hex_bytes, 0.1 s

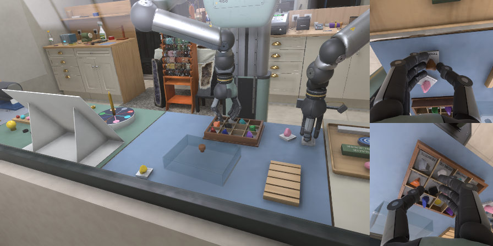R 131 439 906, 1 100 3, 99 -2 14, 30, tips 0 -24 145, 23 22 146, 0 24 146, -23 22 146. L 407 473 758, -1 100 1, -56 0 -83, 19, tips 0 19 145, 23 -14 147, 0 -18 148, -23 -15 146. Base. Camera 1310, -4 45 89, 100 9 0

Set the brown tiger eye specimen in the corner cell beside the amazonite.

7696E57E88127FC737BBE800800800800800800800800800800800800800800800800800800F848007D07F480080F7F480080F7F480080C7F4800800800
